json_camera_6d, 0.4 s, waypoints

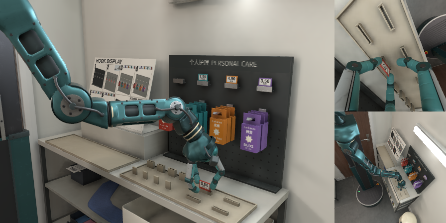R 102 215 832, 8 95 30, -97 1 23, 41, tips 0 -31 153, 22 13 151, -26 15 152. Base. Camera 427, 0 -98 -21
{"arm": {"position": [0.102, 0.215, 0.832], "rotation": [-0.217, 0.315, -0.924, -0.973, 0.011, 0.232], "gripper": 0.041, "thumb": [0.000, -0.031, 0.153], "index": [0.022, 0.013, 0.151], "middle": [-0.026, 0.015, 0.152]}, "base": [0.000, 0.000, 0.000]}

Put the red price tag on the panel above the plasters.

{"arm": {"position": [0.102, 0.207, 0.830], "rotation": [-0.218, 0.315, -0.924, -0.973, 0.009, 0.233], "gripper": 0.026, "thumb": [0.000, -0.027, 0.152], "index": [0.022, 0.012, 0.151], "middle": [-0.022, 0.013, 0.151]}, "base": [0.000, 0.000, 0.000]}
